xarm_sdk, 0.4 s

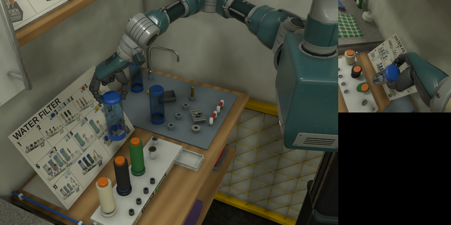R 562 -107 327, 0 0 -100, 97 26 0, 50, tips 15 15 124, 24 80 125, 6 80 125, -10 43 56, -22 42 51. Base. Camera 282 708 962, 10 -76 -64, -99 -12 -2
arm.set_servo_cartesian([562.2, -107.1, 327.1, -179.8, -0.3, 105.1])
arm.set_gripper_position(438)
arm.move_thumb(15.5, 15.3, 124.4)
arm.move_index(24.4, 79.5, 125.4)
arm.move_middle(6.3, 80.1, 125.4)
arm.move_ring(-10.1, 43.0, 56.0)
arm.move_little(-21.8, 41.5, 51.2)
base.move(0.0, 0.0, 0.0)

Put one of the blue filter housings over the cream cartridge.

arm.set_servo_cartesian([561.5, -7.9, 354.2, -180.0, -0.2, 115.8])
arm.set_gripper_position(310)
arm.move_thumb(19.4, 57.4, 110.3)
arm.move_index(21.8, 56.0, 120.4)
arm.move_middle(5.8, 57.3, 118.4)
arm.move_ring(-10.4, 42.4, 56.1)
arm.move_little(-21.1, 40.7, 52.0)
